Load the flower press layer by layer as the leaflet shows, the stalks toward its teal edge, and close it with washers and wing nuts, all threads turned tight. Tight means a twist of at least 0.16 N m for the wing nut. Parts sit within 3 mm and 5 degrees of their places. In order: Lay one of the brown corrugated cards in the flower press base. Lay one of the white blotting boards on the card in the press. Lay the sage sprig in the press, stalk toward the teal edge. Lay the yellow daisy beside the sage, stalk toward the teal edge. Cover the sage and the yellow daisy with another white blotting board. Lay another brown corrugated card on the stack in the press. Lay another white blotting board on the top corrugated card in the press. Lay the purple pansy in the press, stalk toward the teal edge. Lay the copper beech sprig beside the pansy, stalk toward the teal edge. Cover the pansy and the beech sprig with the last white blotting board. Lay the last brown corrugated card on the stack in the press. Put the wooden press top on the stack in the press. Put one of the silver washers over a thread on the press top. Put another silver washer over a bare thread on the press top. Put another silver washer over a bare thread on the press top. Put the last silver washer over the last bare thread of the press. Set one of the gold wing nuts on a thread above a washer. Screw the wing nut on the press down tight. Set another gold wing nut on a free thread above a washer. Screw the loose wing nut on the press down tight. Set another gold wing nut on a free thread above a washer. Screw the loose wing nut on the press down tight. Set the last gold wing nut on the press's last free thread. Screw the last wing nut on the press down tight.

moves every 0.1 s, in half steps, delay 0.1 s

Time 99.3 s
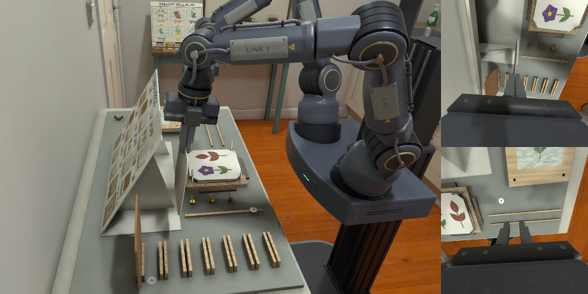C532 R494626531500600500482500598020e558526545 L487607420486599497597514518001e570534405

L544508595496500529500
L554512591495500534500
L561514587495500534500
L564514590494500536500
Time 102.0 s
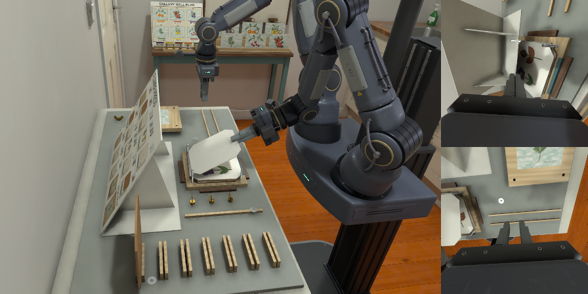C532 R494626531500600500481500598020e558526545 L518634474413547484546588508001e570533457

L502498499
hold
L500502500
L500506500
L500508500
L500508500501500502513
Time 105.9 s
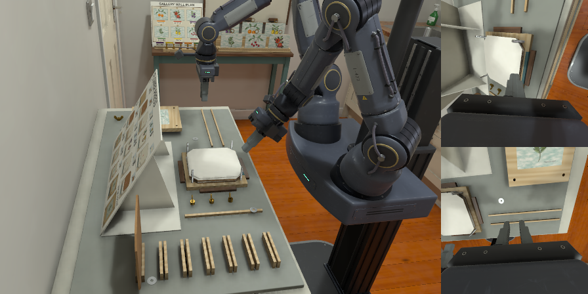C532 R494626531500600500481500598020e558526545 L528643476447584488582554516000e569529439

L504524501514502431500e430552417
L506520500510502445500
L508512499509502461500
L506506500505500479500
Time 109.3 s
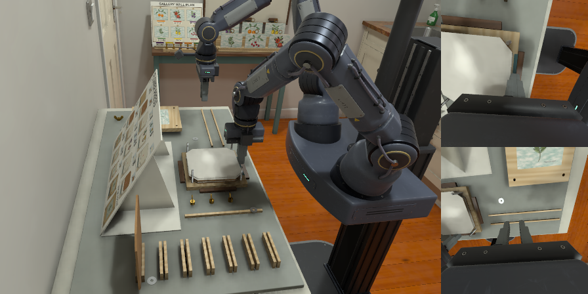C532 R494626531500600500481500598020e558526545 L526653476500600500598500518000e551544422

L509456497501500502530
L510426481
L510404462
L509388448
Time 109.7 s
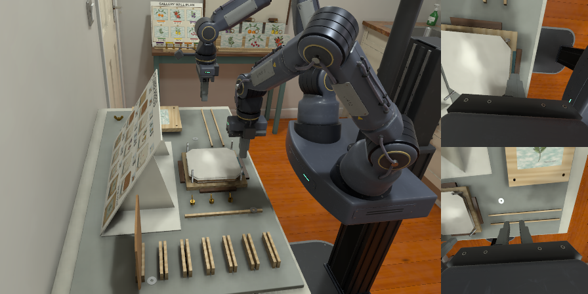C532 R494626531500600500481500598020e558526545 L527645474499600500598501518000e557539419

L508386440
L504392433
L498404429
L489422421
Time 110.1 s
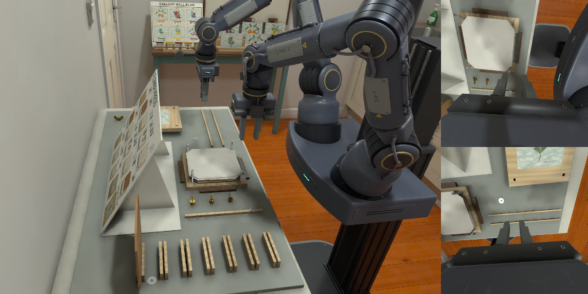C532 R494626531500600500481500598020e558526545 L528622462499600500598501518030e574530408

L475436413
L462460405
L451476399
L443488393
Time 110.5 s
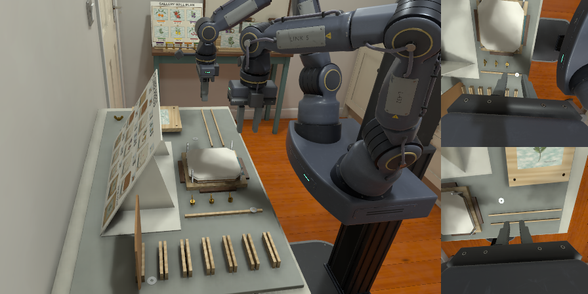C532 R494626531500600500481500598020e558526545 L523608444499600501598500518030e586528401

L436496387
L433502390
L429504391e458534470
L424504395498500501500e447540470
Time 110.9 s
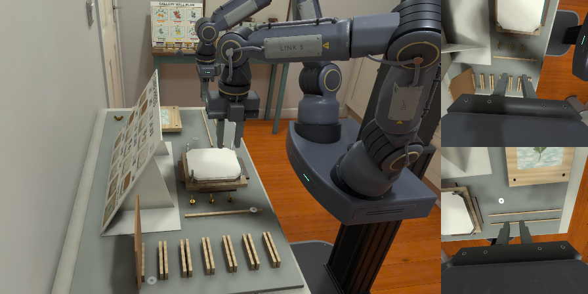C532 R494626531500600500482500598020e558526545 L510607422500600501598500518030e583531396

L420508399
L413512406
L410516409
L411516417
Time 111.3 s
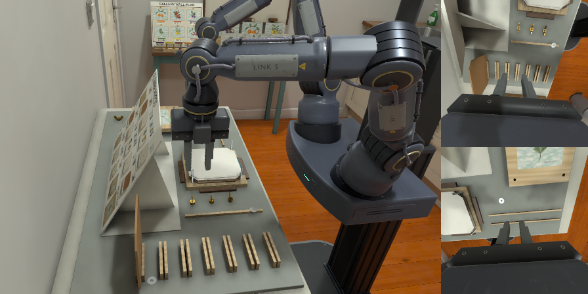C532 R494626531500600500481500598020e558525545 L493609400500600500598500518030e570541391

L411516423
L425514438
L441510453
L467504472
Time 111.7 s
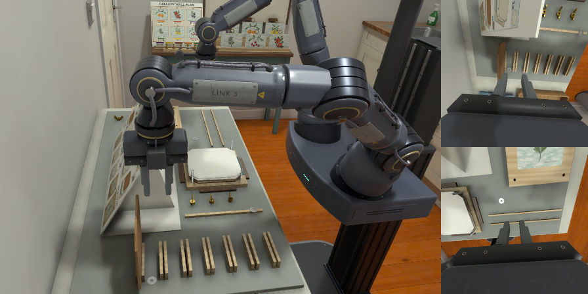C532 R494626531500600500482500598020e558525545 L475612384500600501598500518030e553556392

L487500492
hold
hold
hold
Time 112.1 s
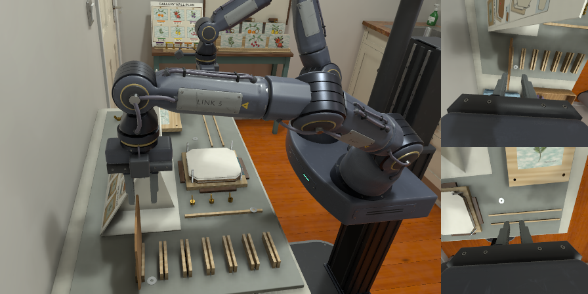C532 R494626531500600500481500598020e558525545 L471613380500600500598500518030e548562394

hold
L503500503
L504498505
L503498503
hold
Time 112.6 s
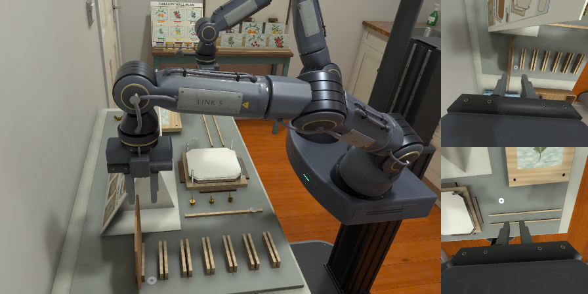C532 R494626531500600500482500598020e558525545 L471613380500600500598500518030e548562394

hold
L498506501
L494514500
L489526500
L486534496
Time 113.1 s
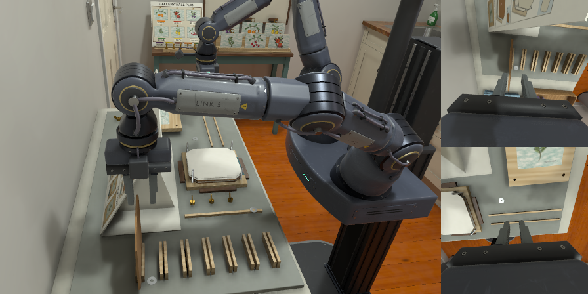C532 R494626531500600500481500598020e558525545 L470615380500600500598500518030e547563394

L489536498
L494534500
L500526500
L502516499
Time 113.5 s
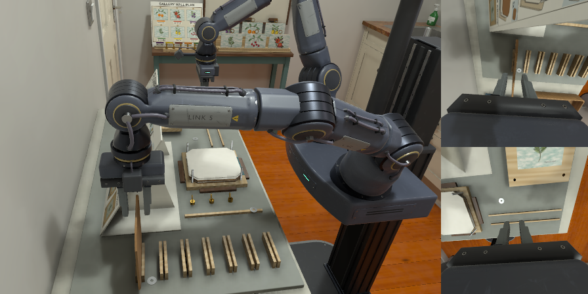C532 R494626531500600500481500598020e558525545 L467622380500600500598500518030e544567394

L503508501
hold
hold
L502496499500500500470
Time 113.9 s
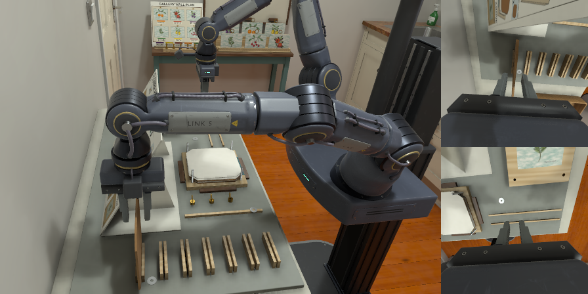C532 R494626531500600500481500598020e558525545 L467625380500600500598500518030e545568394

hold
L503498501
hold
hold
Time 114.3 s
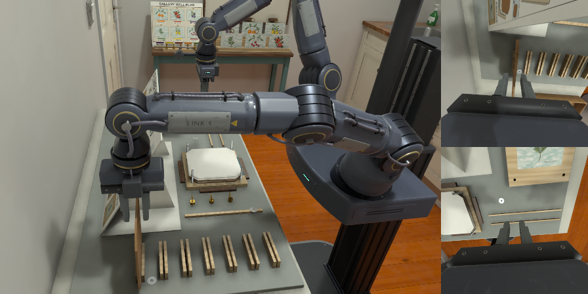C532 R494626531500600500481500598020e558525545 L467625380500600500598500518019e544568394

hold
hold
hold
L504480501
L507458502
